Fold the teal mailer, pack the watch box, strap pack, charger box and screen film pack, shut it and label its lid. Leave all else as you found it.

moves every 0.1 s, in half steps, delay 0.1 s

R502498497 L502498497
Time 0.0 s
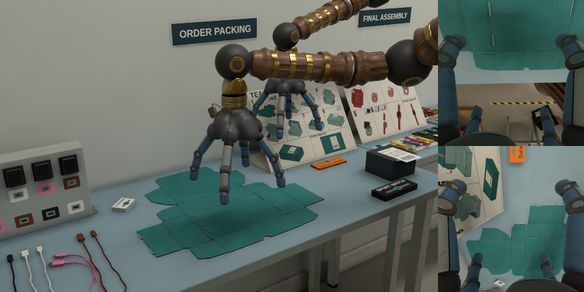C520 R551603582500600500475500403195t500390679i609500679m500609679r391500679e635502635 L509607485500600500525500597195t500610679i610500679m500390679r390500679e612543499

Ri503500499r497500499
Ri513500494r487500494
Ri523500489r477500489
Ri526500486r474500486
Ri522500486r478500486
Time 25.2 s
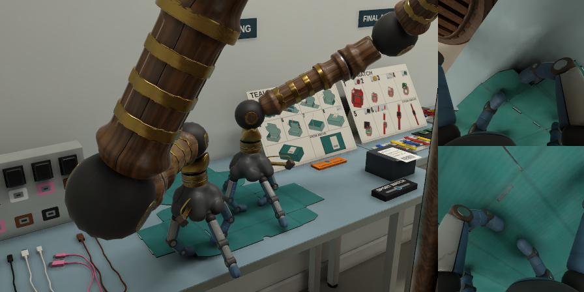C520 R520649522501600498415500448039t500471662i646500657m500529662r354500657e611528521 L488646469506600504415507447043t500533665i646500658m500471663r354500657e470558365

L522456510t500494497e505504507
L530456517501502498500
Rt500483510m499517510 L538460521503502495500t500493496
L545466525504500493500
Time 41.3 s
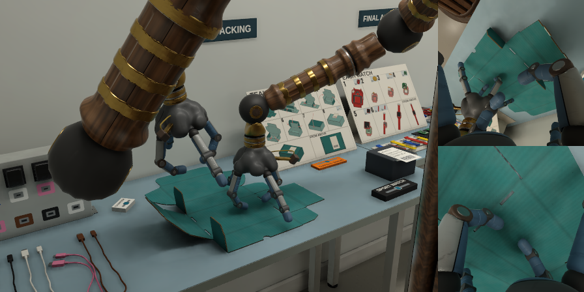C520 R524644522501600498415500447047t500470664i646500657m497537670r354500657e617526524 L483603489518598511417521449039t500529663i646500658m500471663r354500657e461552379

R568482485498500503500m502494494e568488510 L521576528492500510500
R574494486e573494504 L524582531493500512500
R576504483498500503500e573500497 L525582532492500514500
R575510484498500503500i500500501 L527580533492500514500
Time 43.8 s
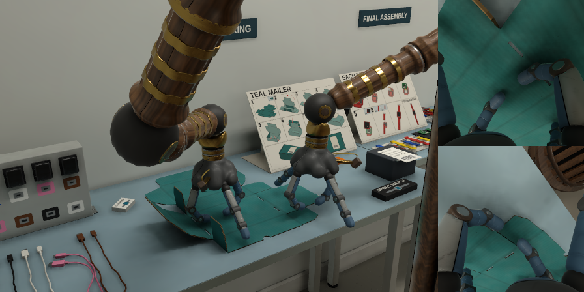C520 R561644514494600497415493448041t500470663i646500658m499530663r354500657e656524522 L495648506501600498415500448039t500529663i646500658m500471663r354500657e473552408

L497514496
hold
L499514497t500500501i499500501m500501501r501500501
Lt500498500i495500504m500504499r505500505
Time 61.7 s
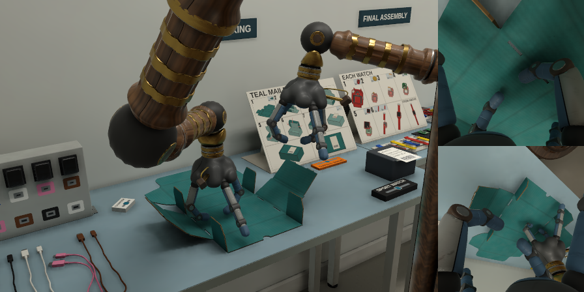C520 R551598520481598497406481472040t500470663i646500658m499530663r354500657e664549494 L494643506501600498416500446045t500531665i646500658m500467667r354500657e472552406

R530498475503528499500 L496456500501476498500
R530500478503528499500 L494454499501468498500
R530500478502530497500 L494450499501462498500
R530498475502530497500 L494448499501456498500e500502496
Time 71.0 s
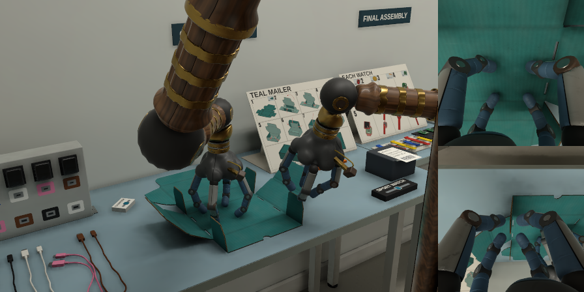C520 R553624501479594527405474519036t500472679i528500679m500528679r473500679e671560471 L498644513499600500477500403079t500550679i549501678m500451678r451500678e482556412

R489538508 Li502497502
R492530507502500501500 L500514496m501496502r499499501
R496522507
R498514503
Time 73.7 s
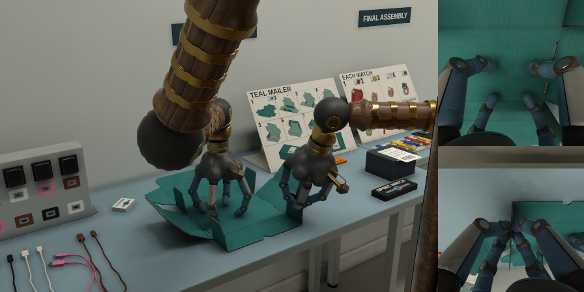C520 R550635504479594527406473519004t500489678i512501678m501512678r489500678e668561469 L498644513500600500476500403081t500550679i549500679m500449679r450500679e482556412

R493490508493500496500
R486484517488500493500 Lm500496502
R478480527480498491500
R477482529476498489500e427522491
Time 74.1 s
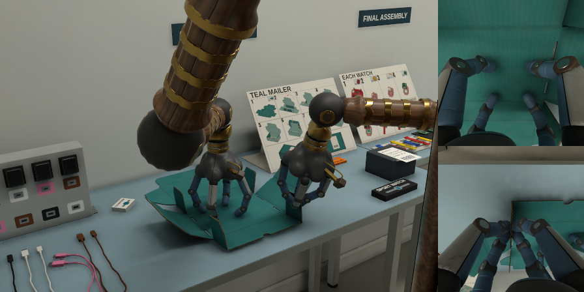C520 R549633506482596522405477520004t500489678i512501678m501512678r489500678e663563470 L498644513500600500476500403082t500550679i549499679m500448679r450500679e482556412

R479484525474500490500e422522491 Lm501498501
R483486523474500490500i480498488m496481488r519501488e424516501 Li504499502
R484490521476500489500e426510505 Lm503499501
R486494517480500491500e442498523 Li505501502m503500501
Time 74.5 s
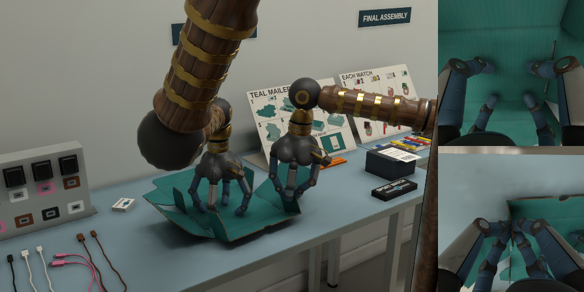C520 R545631511490600502403490523004t500488678i512500679m502512678r490500678e648567469 L498644514500600500477500403083t500550679i549497679m498447679r450501679e482556412

R488498514482500492500e464482556 Lm503501501r499500500
R487498520480500491500e475466587 Li505502502r499500500
R484500525476502489500e469452606 Lm503502501r500499500
R482504529473502487500t500513493i480498487m494481488r518501489e458440612 Li505503502m504503501
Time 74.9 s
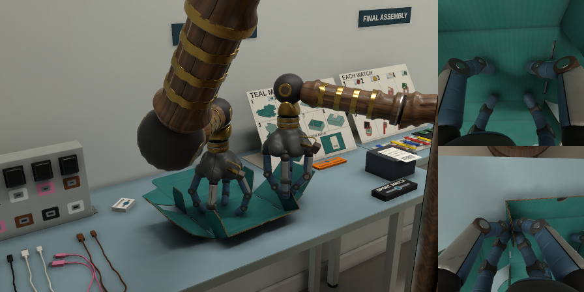C520 R544631514499599485403503523004t500488678i512500679m502512678r490500678e638563480 L497644514500600501477501403083t500550679i550497679m499447680r449501679e482556411

R479512534469502485500e441430611 Li505504502m504503500
R477520537470502483500e422424603 Lm504504500
R476526535477502487500e423434576 Li504505502
R480530532488502493500i479500487m497481488r519501488e435456544 Lm504504500
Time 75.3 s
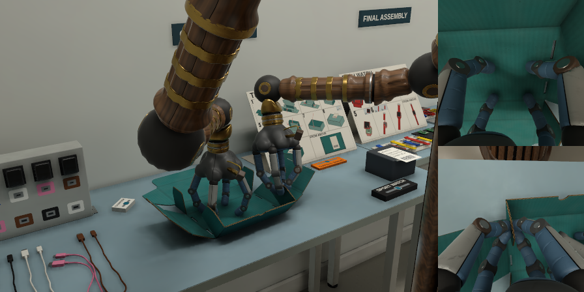C520 R540632519511592463404520520004t500489678i512500678m503512678r490499678e625549503 L497644514500600501477501403082t500550679i550497679m500448680r450500679e482556411

R485530524497502501500e462480515 Li504505502
R490528515506502506500 Lm502504499
R496520507 Li504506501
Lr501500499
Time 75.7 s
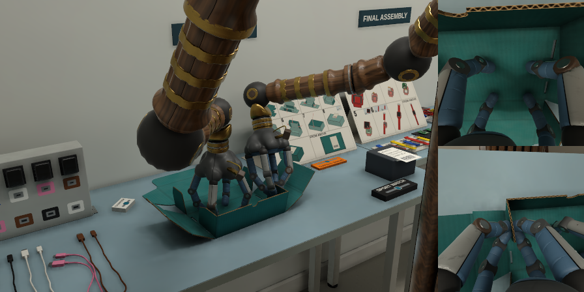C520 R536636525513590458405523519003t500489678i512501678m503512678r491500678e616542509 L497644514500600501477501403079t500550679i550498679m502451679r450500679e482556412

Lm500501500
Li504507502
Rt500510494i483499490m497483490r516500490 Lm499500500
Rt500504498i492499496m499493496r507500496
R500506496t500499500i501500500m500501500r499500500 Lm499500500
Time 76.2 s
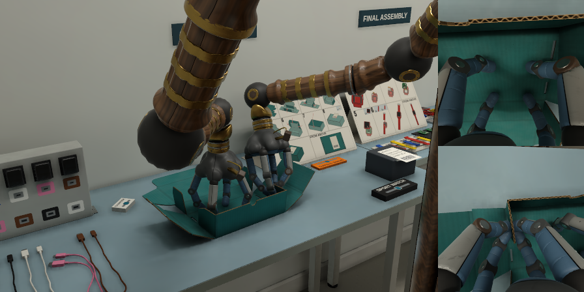C520 R536636526513590459405523520004t500489678i512501678m503512678r490500678e616542509 L498644514500600500477500403078t500549679i550500678m502452678r450500678e482556412

R499502497t500499500 Lm499499501r500500501
R500498500t500498500i501500500m499501500r498500500 Li504503503m499499501
R497488505t500498500i501500499m499502500 Lm498499501
R494478510t500496499i503500499m499504499r496500499
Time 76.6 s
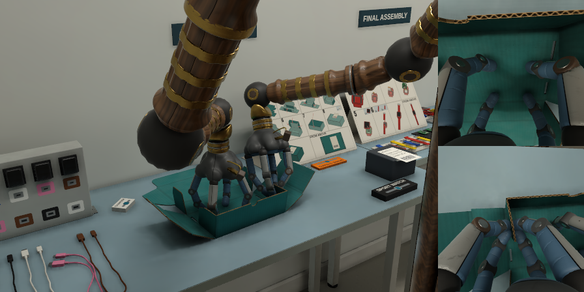C520 R536636526512590459405522520009t500486678i515501679m504515679r488500678e616542509 L498644514500600500477500403078t500549679i550503678m501451678r451500679e482556412

R490470517503500499500t500489500i509500499m498511499r488500500 Li504501502
R489466519504500500500t500486500i512500500m497512500r485500501 Li504500502
R486458524507500504500t500490501 Li504499502
R486454529510500506500t500496501 Lm498499500
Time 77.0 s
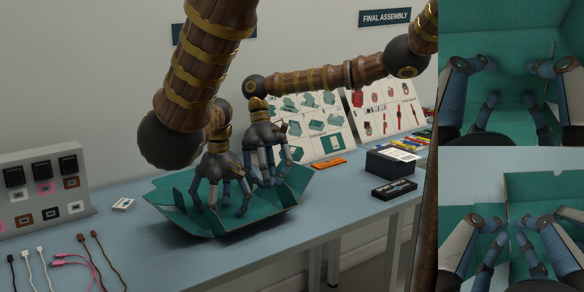C520 R534630529512591461405522521027t500476678i522501678m502523678r479500678e616540511 L498644513500600500476500403079t500549679i550503679m501451679r450500679e482556412

R483456534514500508500i502499501 Li504498502
R480462537518500508500e508482518 Lm498498500r499501500
R479476538518500508500e501480519 Li504498502
R478488540517498507500 Li504497502m498499501
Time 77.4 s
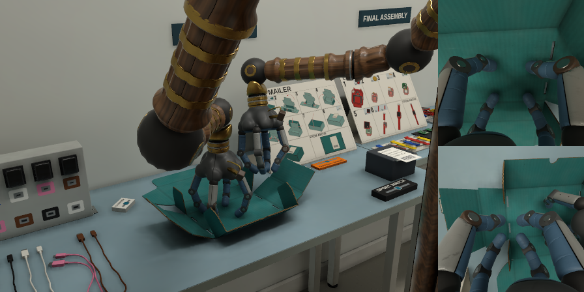C520 R530621537507595471404514522036t500472679i528500679m500528678r473500679e618537515 L498644513500600500476500403079t500549679i550502679m500451679r450499679e482556412

R472496542516496504500
R469500547517494503500 Li504496502
R464506549520492502500 Lm499498501
R463508550521492500500
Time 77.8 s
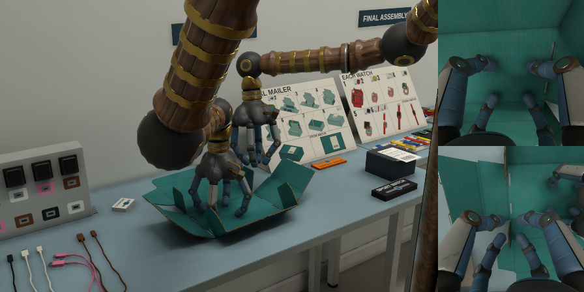C520 R524620547504598483403508521036t500472679i528500679m500528679r472500679e615533517 L498644513500600500476500403079t500549679i550502679m500451679r450500679e482556411

R474504534513496501500 Li504495503
R490502513506498501500
Li504495502
Li504494502r500502501
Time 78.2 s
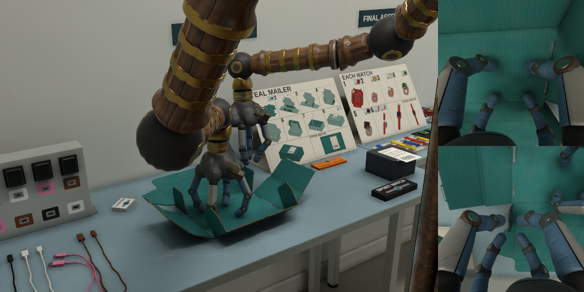C520 R518621555505600492402506518036t500472679i528500679m500528679r472500679e609530518 L498644513500600500476500403080t500549679i550502679m500450679r450500679e482556411

R501498498
hold
R497508501500496500500 Li504494502
R491530511500488500500 Lr499502501
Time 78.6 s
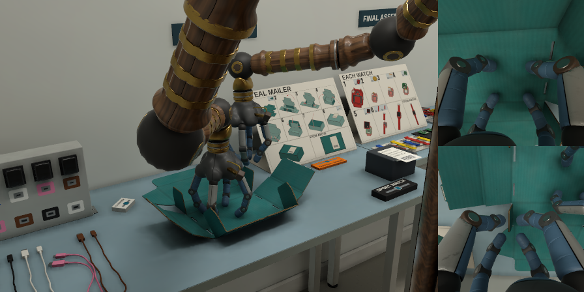C520 R518621555505600493402506517036t500472679i528500679m500528679r472500679e608530518 L498644513500600500476500403080t500549679i550501679m500450679r451500679e482556411

R490544517500484500500 Li504493502
R493544512500488500500
R497538505
R500530500502498501500 Lm499499501
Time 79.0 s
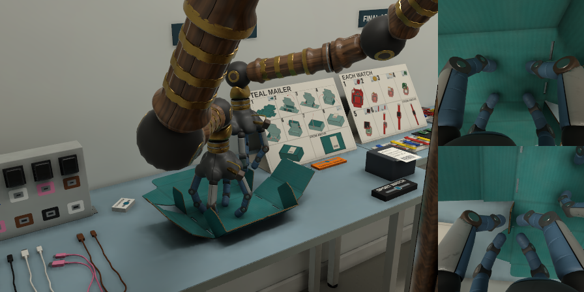C520 R517629558505600492401506509036t500472679i528500679m500528679r472500679e602530517 L498644513500600500476500403080t500549679i550501679m500450679r451500679e482556411

R500522500
Li504492501
R501502498 Lr498502500
hold
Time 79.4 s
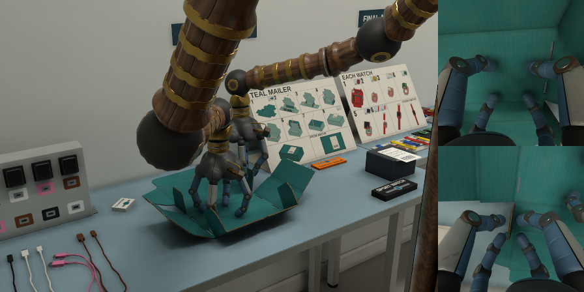C520 R516634558505600493400506508036t500472679i528500679m500528679r472500679e599531515 L498644513500600500476500403080t500549679i550501679m500450679r451500679e482556411

Li503493502m499499501
Rt500505500i495500500m500496501r505500500 Li503494502
Ri494500500
Rt500505500i494500500m500495500r505500500 Li503496502
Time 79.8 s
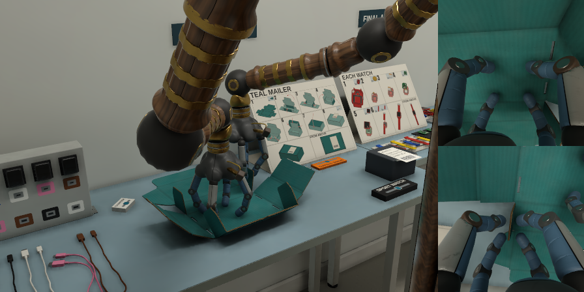C520 R516634558505600493400506508032t500475679i526500679m500526679r474500679e600531515 L498644513500600500476500403079t500549679i550497679m500451679r450501679e482556411

Rt500505500i494500500m500494500r506500500
Rt500505500i494500500m500494500r505500500 Li502498502r499500501
Rt500505500i494500500m500494500r506500500 Li502500502
Rt500505499i493500499m500493499r506500499 Lm500498501
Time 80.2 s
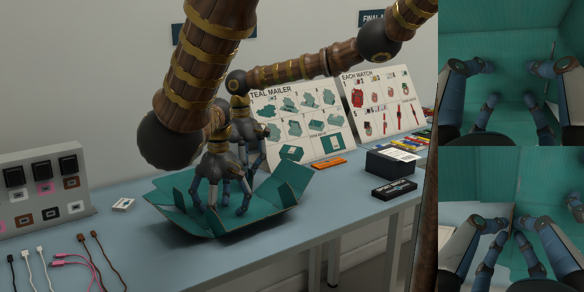C520 R516634558505600493400506508019t500481679i519500680m500520680r480500679e600531515 L498644513500600500476500403079t500549679i550496679m500451679r450501679e482556411

Rt500505500i493500499m500493499r506500500 Li502501502
Rt500505500i493500499m500494499r501500499 Li502502502
Rt500505500i499500499m500495500 Li502503502m500497501r499499500
Rt500500499m500495500 Li502504502
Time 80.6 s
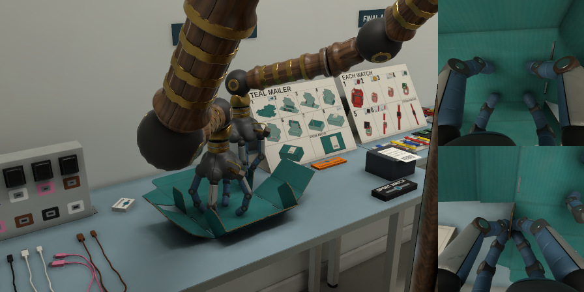C520 R517634558505600493400506508007t500486679i514500680m500513679r483500680e600531515 L498644513500600500476500403079t500549679i550496679m500451679r450501679e482556412

Rt500501499i497500498m500499499r502500499 Li502505502
Rt500505497i489499496m500494496r507500497
Rt500510495i484499492m499489492r513501494 Li502506501
Rt500513493i480499489m500484490r516501491 Lm500496501
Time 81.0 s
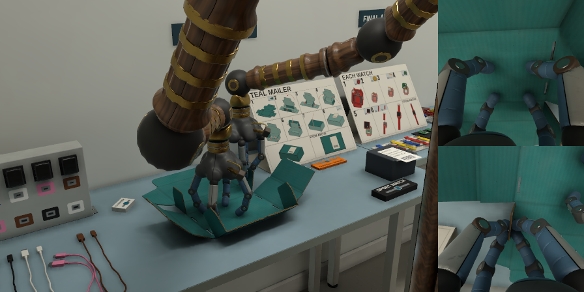C520 R517634558505600493400506508004t500487679i513501680m500511679r485499678e600531515 L498644513500600500477500403079t500549679i550497679m500451679r450501679e482556412

Li501507502
Li501508502r499498501
Rr513502493
Rm500484490 Li501509502m499495501
Li501509501
R501496498498502499500 Li501510501r500497500
R502492492493506496500
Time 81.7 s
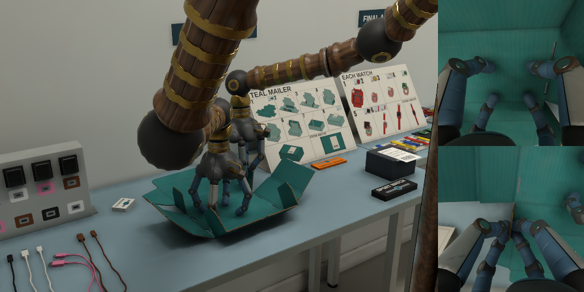C520 R517635558505600493400506508003t500488678i512501679m500511678r487499678e600531515 L498644514500600500477500403080t500549679i550498679m500450679r450501679e482556412

R504486484488510493500
R509482475483514490500
R512482470483514493500e486488504
R514486471498510503500i483497490m501484491r510503494 Li501503502
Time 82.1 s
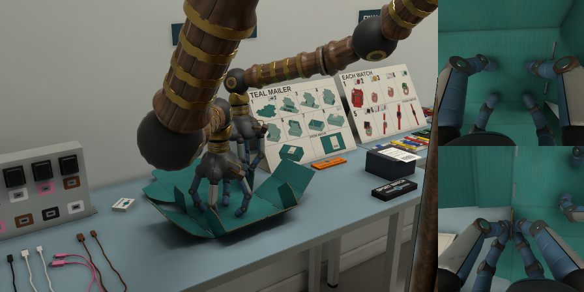C520 R517633555508598484402511514003t500488679i511501679m500511678r488499677e597529515 L498644513500600500477500403080t500549679i550503679m501450679r451499679e482556411

R517490473511506513500 Li501502502
R517490473519506520500 Lm498497501r498500501
R516494472525504525500 Li500500501
R514496471528504524500e598564451 Li500499501r498501501
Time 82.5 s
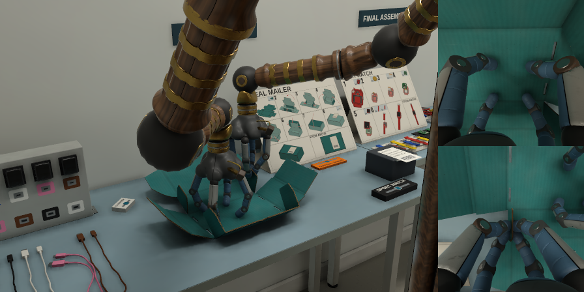C520 R520631551499599490402502521004t500488678i511501679m500511679r488499677e613536515 L498644513501600500476500403081t500550679i551505679m501449679r451498678e482556411

R513498468528504524500e589562439 Lm498498501r497501501
R513504468528504524500i483496489m501483489 Li499498501m497498501r497502501
R514508467529504523500 Li499497501m497499501
R514512467530504524500e571546430 Li499496501r497503501
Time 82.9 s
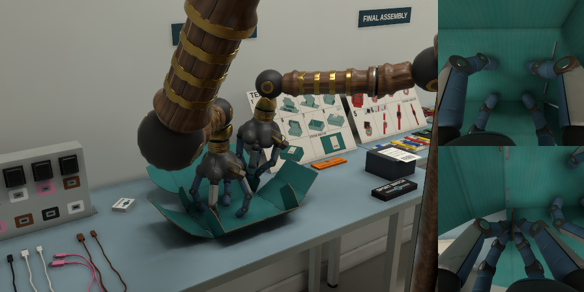C520 R523630547481597512405478521003t500489678i511502679m500512679r488499677e634549503 L498644513500600500476500403081t500550679i551505679m501449679r451498679e482556411

R514516467532504525500e573532442 Li499495501
R512520466528504520500e559528443 Li499494501m497500501
R510528465518506512500i483494490r509503495e531528444 Li499494501
R507528472509506505500e510520457 Li499493501m497501501r498502501
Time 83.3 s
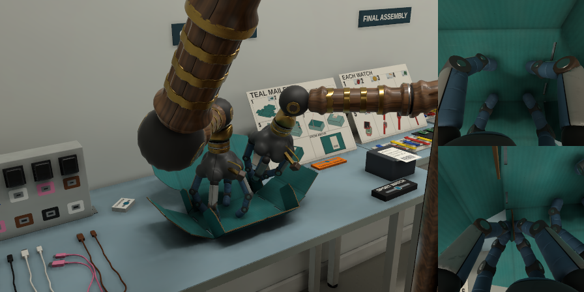C520 R525631542465587534411458517003t500489678i511502679m501512679r488500677e649557489 L498644513500600500476500403082t500550679i550504679m500448679r450500679e482556411

R502522485i483498490m499483490r513500493 Li499493501m498502501
Li499494501
Lm497503500
Lm497503500
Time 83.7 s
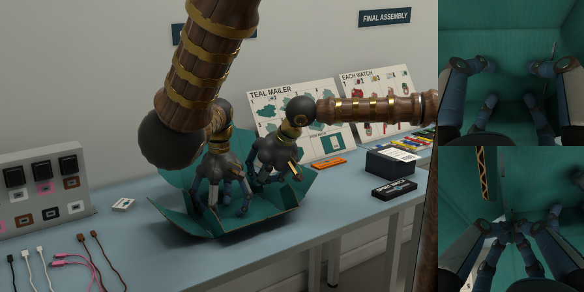C520 R526633539464584540413455517003t500490677i512503679m501513679r488500677e651559484 L498644513500600501476501403082t500550679i550500679m500448679r450501679e482556412

Rt500510494i480497488m499480488r515500491 L496514495t500502500i502496501m497501500r496500500
R498514495491504495500t500517489i470497479m499470480r525500483 L497504498t500508500i509497501m497494500r490500500
R498514495483508490500t500520487i466497475m499466476r529500479 L501490498t500513500i517498501m497487500r482500500
R499514493478510490500t500520486i466497474m499466475 L503460486505498503500t500516500i526499500m498479499r482499499
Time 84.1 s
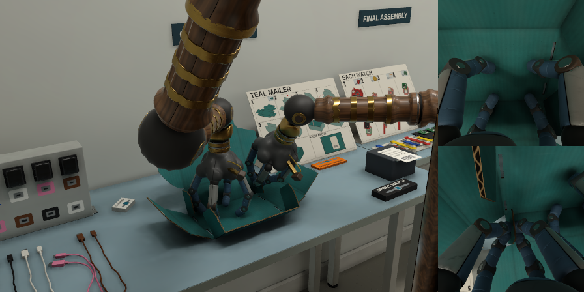C520 R527633538467587537412457521002t500491677i511503679m501512678r489500677e650560484 L498644513499600500476500403088t500554679i552497679m499447679r444501679e482556412

R500514491478510490500 L505430466514498503500t500513500i518502499m501484499r488499499
R500514488478510490500 L503414454519498503500i508503499m502492500r495499500
R500514488478510490500 L499410452520500502500i500503499
R497514489481514489500 L492416452517500503500i498502500
